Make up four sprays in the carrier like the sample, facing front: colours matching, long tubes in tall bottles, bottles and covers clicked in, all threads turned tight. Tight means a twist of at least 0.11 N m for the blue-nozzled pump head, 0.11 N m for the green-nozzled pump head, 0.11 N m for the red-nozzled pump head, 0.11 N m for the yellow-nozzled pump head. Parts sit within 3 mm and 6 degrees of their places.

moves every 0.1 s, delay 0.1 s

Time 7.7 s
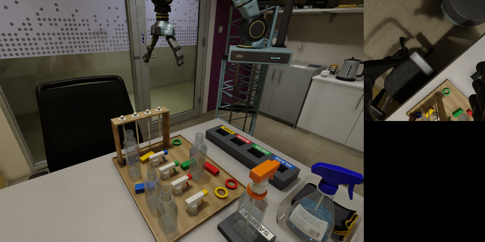C528 R481539499500600500597500477152t500408676i530590678m500590678r470590678e548397560

hold
R500499500
Re502502501
Re504505501
Re506507502
Re508509502
Re509511503
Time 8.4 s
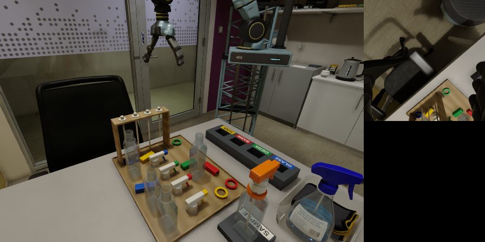C528 R481539499500600500597500477152t500408676i530590678m500590678r470590678e550400561

Re510513503
Re511513503
Re511514502
Re511515502
Re511516503
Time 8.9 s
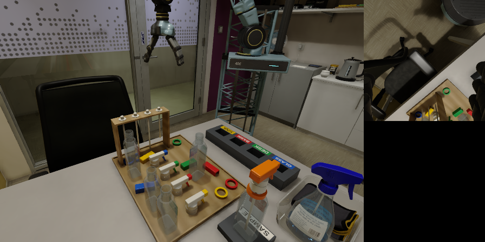C528 R481539499500600500597500477152t500408676i530590678m500590678r470590678e556407562

Re511516503
Re509515502
Re508514501
Re507512501
R500501500e505510501
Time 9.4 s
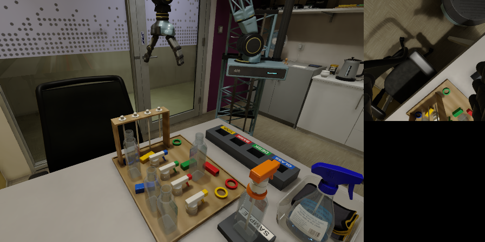C528 R481539499499600500597501477152t500408676i530590678m500590678r470590678e561414563

Re503508500
hold
hold
hold
hold
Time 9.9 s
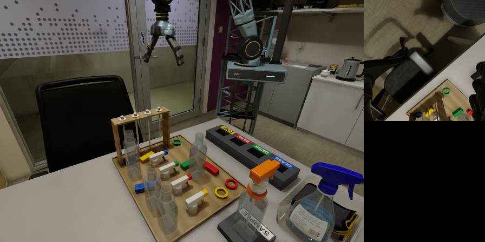C528 R481539499500600500597500477152t500408676i530590678m500590678r470590678e562416563

B501500499
B510500492
B525500480
B538499469
B542499465
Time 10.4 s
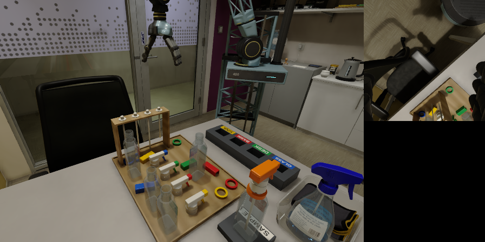C528 R475539497499600500596501472152t500408676i530590678m500590678r470590678e558416557

B536499471
B521500483
hold
hold
hold
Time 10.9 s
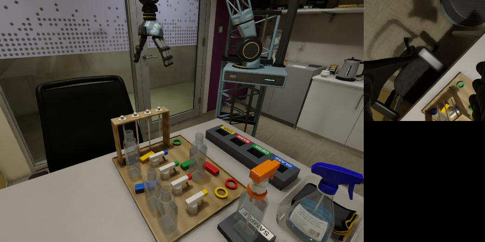C528 R467539497500600500594500467152t500408676i530590678m500590678r470590678e554416551

hold
hold
hold
hold
R501501489500505500500t500502500i500498500m500498500r500498500
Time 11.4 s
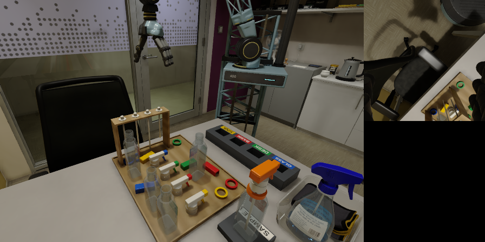C528 R467539496500600500594500467152t500408676i530590678m500590678r470590678e554416551

R502501478501509500500t500505500i500495500m500495500r500495500
R503502468501513500500t500508500i500492500m500492500r500492500
R503502463501515499500t500510500i500490500m500490500r500490500
R504502461501517499500t500510499i500489499m500489499r500489499
R504503459501517500500t500509499i500489499m500489499r500489499
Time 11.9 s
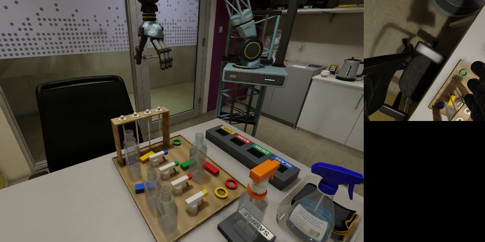C528 R469540480501600502584500445136t500419676i530578679m500578679r470578679e550419543

R504503459500517500500t500507500i500490500m500490500r500490500
R503502460500517500500t500506500i500490500m500490500r500490500
R503503460500517499500t500506500i500489500m500489500r500489500
R504503459501517499500t500507500i500488500m500488500r500488500
R504502459501517499500t500508499i500488500m500488500r500488500
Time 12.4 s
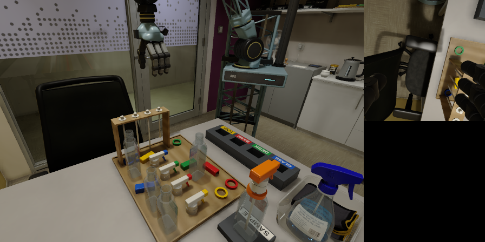C528 R472542459503600503562500422110t500428676i530562678m500562678r470562678e544424531

R504502459500517500500t500509499i500488500m500488500r500488500
R504503460500517500500t500509500i500488500m500488500r500488500
R504503460500517499500t500510500i500488500m500488500r500488500
R504503459500517499500t500510500i500488500m500488500r500488500
R503502460500517499500t500511500i500495500m500495500r500495500
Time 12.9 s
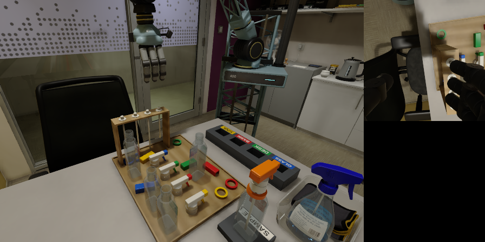C528 R474543437505600503534501406081t500440676i530545678m500545678r470545678e540430517

R504502459500517499500t500511500i500495500m500495500r500495500
R504503460500517499500t500511500
R504503459499517500500t500511500e494515477
R504502460499517500500t500504500i500497500m500497500r500497500
R503502460499517499500t500517497i500490498m500490498r500490498
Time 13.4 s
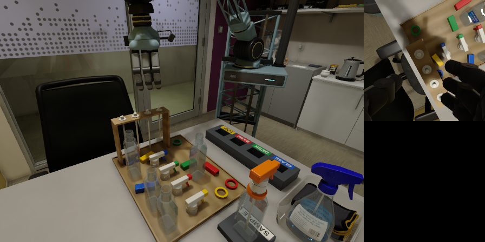C528 R476544416507600501503500400062t500454676i530540678m500540678r470540678e537439503

R503503460500518499500t500502500i500499500m500499500r500499500
R504503460500518499500t500503500i500501500m500501500r500501500
R504502460499517500500t500497501i500505501m500505501r500505501
R504502459499517500500
R504503459499517499500
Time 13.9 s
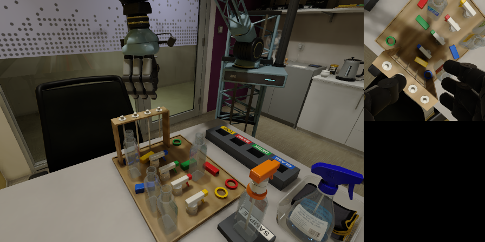C528 R479545394508600498471501404056t500459676i530539678m500539678r470539678e537449488

R504504459499517499500
R504503460499517500500
R504502460499517500500
R504502460499517499500
R503503460499517499500
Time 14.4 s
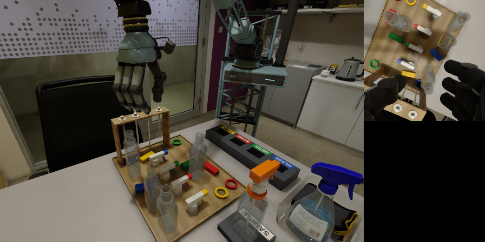C528 R481547373509599495442501418057t500459676i530539678m500539678r470539678e538463473

R503503460499517500500
R504503461499517500500
R504503464499515500500
R502503470499513500500
R501502477499510500500
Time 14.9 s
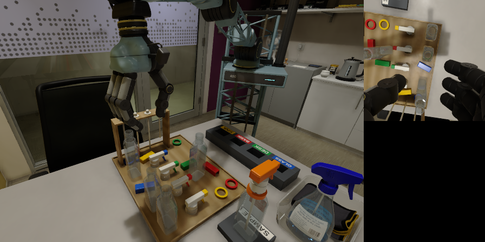C528 R483548353508599491421501438057t500459676i530539678m500539678r470539678e540485457

R501500487499505500500
hold
hold
hold
R501517500
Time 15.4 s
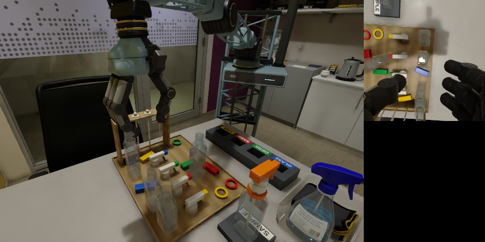C528 R484548350507599490419500442057t500459676i530539678m500539678r470539678e540492454

R503533501
R503548501
R501554500
R500552500
R500542500
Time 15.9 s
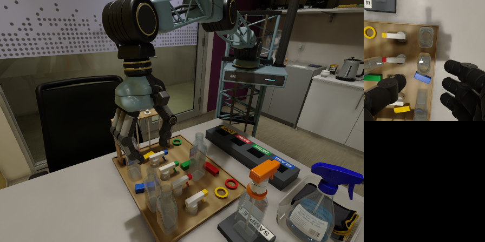C528 R485572350507599491419501442057t500459676i530539678m500539678r470539678e539491455

R500522501
hold
R500500500
hold
R500503500500501500500
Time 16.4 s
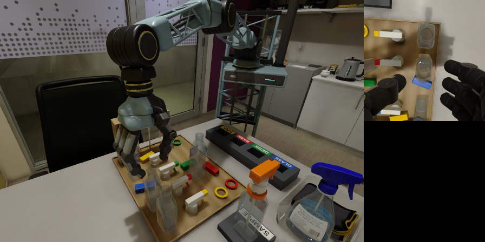C528 R485578350507599490419500442057t500459676i530539678m500539678r470539678e539492455

R500519501500503500500
R500538501500505500500
R501549500500504500500
R500545500
R500534501
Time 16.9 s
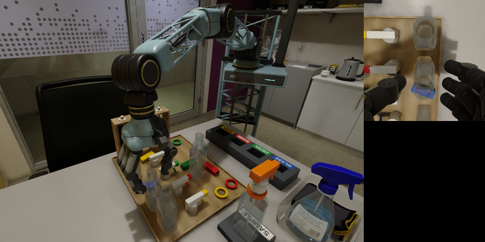C528 R485596350507599490416500446057t500459676i530539678m500539678r470539678e538498454

R500524501
R500512500
hold
hold
Rt500502500i500498500m500498500r500498500
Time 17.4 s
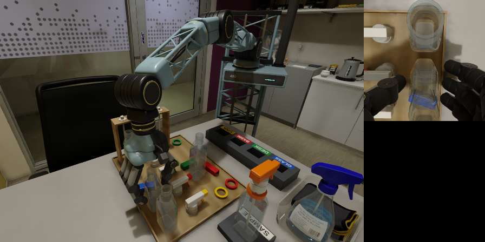C528 R485602350507599490416500446057t500459676i530539678m500539678r470539678e537501453

Rt500505500i500495500m500495500r500495500
Rt500509500i500491500m500491500r500491500
Rt500511500i500489500m500489500r500489500
Rt500501500i500499500m500499500r500499500
Rt500508498i500496499m500496499r500496499
Rt500518495i500491498m500491498r500491498
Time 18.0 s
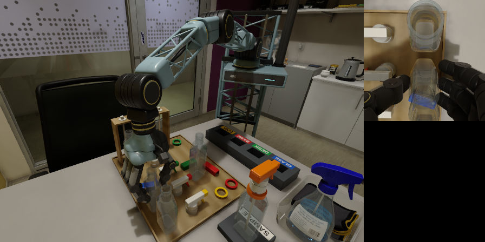C528 R485602350507599490416500446041t500467676i530531678m500531678r470531678e537501453

Rt500528490i500484496m500484496r500484496
Rt500526490i500486496m500484496r500485496
Rt500526490i500486496m500483495r500485496
hold
hold
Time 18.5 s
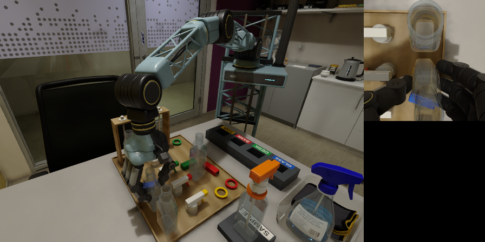C528 R485602350507599490416500446032t500473674i530526677m500528678r470526677e537501453

R501480503
R503462507e500468511
R508456517e499451520
R512467526
R516475532
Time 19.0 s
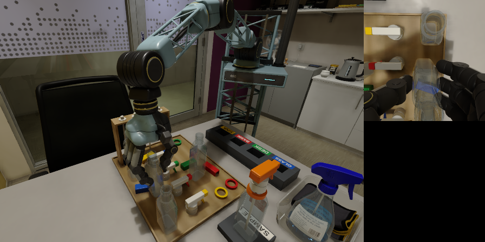C528 R487588357506599489416500446032t500473674i530526677m500528678r470526677e537483460

R519482538
R521489543
R523495547
R525499551
R530501554501499500500
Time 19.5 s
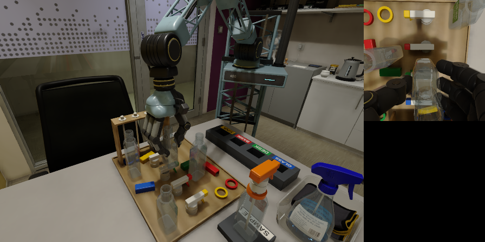C528 R498583380506599489416499446032t500473674i530526677m500528678r470526677e543456476

R534503555
R538503555
R540504554e515467531
R543504552501499499500e516470529
R544504551
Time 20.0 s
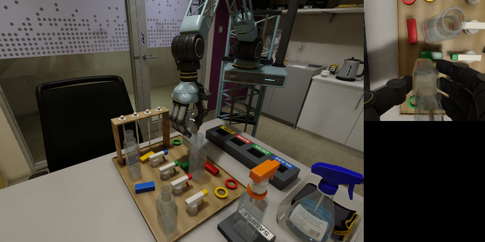C528 R518585409506599489416499445032t500473674i530526677m500528678r470526677e551436492

R547503549
R548503547
R549504546
R550504545
R547503541501499499500
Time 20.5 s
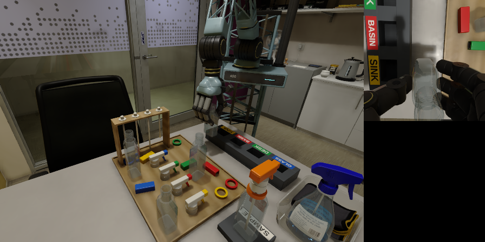C528 R543587434506599489417499445032t500473674i530526677m500528678r470526677e564423504

R540502535
R528502524
R514501512
hold
hold
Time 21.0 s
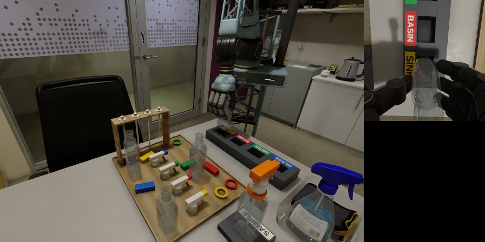C528 R555587445507599489417500444033t500472675i530527677m500529678r470527678e570419509

hold
R501505498499500502500
R502510497498500504500
R503511498
R502510500
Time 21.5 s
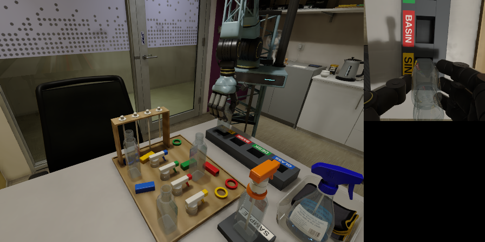C528 R556591444504599488417496444033t500472675i530527677m500529678r470527678e571420506

R499510501
R499512500
R500515499
R500518499
R501524498
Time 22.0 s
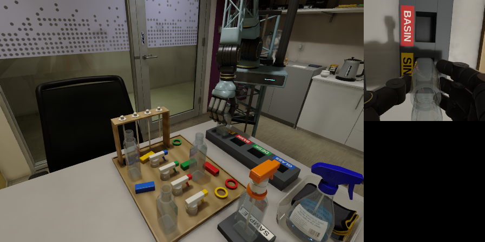C528 R556597445503599488417496444033t500472675i530527677m500529678r470527678e567424500

R500521499
R500513501
R500511500
R501511500
R500512500
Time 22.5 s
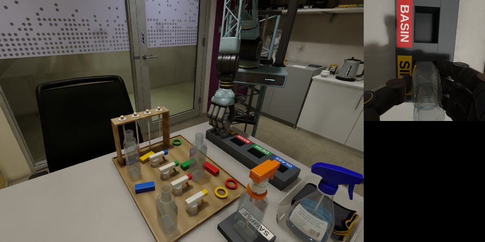C528 R556603445503599488417496444033t500472674i530527677m500529677r470527678e565427495

R500512500
hold
R501508499
R501505499
R501504499
R501503499
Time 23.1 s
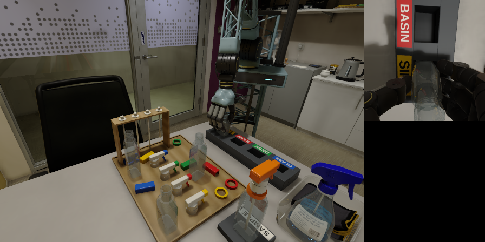C528 R556603445503599488417496444033t500472674i530527677m500529677r470527678e565427496

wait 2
R501500499t500513496i500493498m500492498r500493498
R501498499t500501500i500499500m500499500r500499500
Rt500499500i500501500m500501500r500501500
hold
Rt500500499i500501500m500501500r500501500
R501498499t500499500
R500494500t500495500i500505500m500504500r500505500
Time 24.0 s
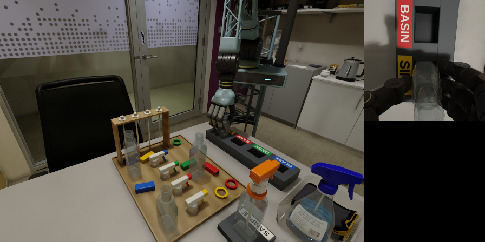C528 R556603445503599488417496444038t500470675i530529678m500532678r470530678e565427496

R500488500t500493501i500506500m500506500r500506500
R500482500t500493501m500505500r500506500
R500480500m500502500r500503500
R500487500m500499500
Rr500499500
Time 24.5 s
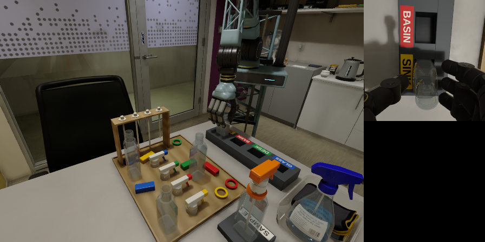C528 R556595445503599488417496444050t500463676i530535678m500536678r470536678e569423502

Rm500499500
hold
R500496500t500498500i500502500m500502500r500502500
R498480499t500496500i500504500m500504500r500504500
R495462497
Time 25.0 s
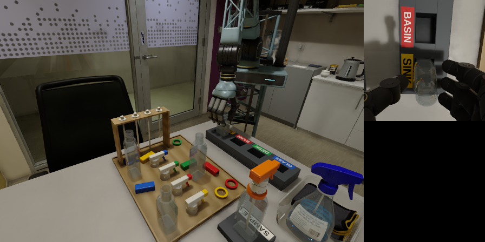C528 R555592444503599488417496444052t500461676i530537678m500537678r470537678e570421505

R486451491e515482533
R475450484501500500500e510488527
R462458476502500500500e500497511
R454469471502500500500e488505496
R448483467502500500500
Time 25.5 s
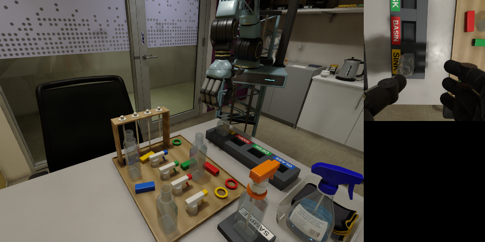C528 R541569435503599489417496444057t500459676i530539678m500539678r470539678e573416514

R445493465502500500500
R445498464502500501500
R444500465502500501500
R445501465502500501500
R445501465
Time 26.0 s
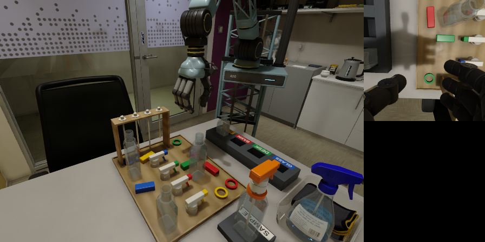C528 R512567416503600494417499444057t500459676i530539678m500539678r470539678e557428500

R445501465501500502500
R444501466502500502500
R445501465
R446501465501500501500
R448500467501500502500
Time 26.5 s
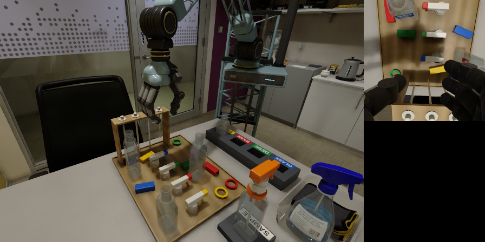C528 R484567397502600498417500444057t500459676i530539678m500539678r470539678e542448484

R451501468501500502500
R457501471501500501500
R462501475501500501500
R474501484
hold
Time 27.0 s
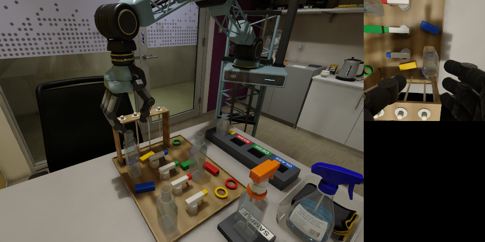C528 R463568384501600501417501444057t500459676i530539678m500539678r470539678e532471472

R499499499
hold
hold
R500515500
R500534501e493511499
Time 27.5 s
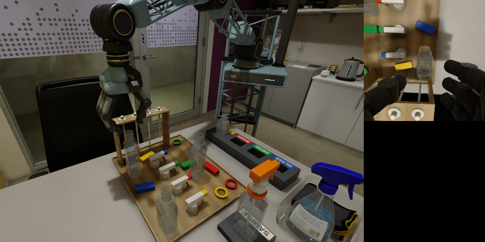C528 R462569383500600500417500444057t500459676i530539678m500539678r470539678e531472472

R500548500
R500548500
R501538500
R501528500
R500515500
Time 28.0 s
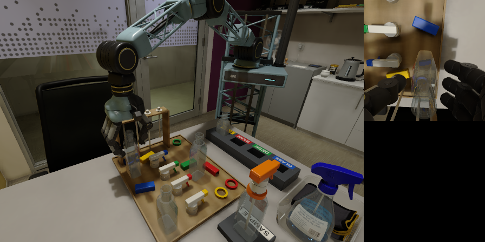C528 R462591383500600500417500444057t500459676i530539678m500539678r470539678e528481469

R500505500
hold
Rt500502500i500498500m500498500r500497500
Rt500505500i500494500m500494500r500494500
Rt500509500i500491500m500491500r500491500
Rt500511500i500489500m500489500r500489500
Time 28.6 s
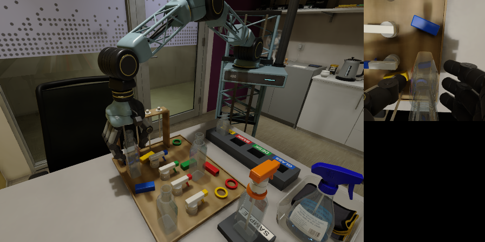C528 R462592383500600500417500444052t500461676i530536678m500536678r470536678e528481469

Rt500501500i500499500m500499500r500499500
Rt500509498i500496499m500495499r500495499
Rt500519494i500490497m500490497r500490497
Rt500529489i500484495m500483495r500483495
Ri500486496
